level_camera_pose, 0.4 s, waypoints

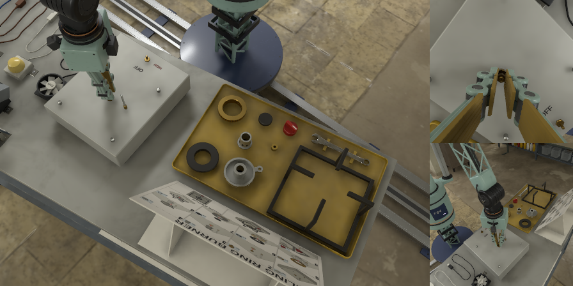R -266 928 594, 0 100 1, 5 0 100, 12. Camera 1833, 2 90 43, 100 -2 0
R433732398500600501505500600012

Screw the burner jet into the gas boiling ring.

R433732398500600500565500576009
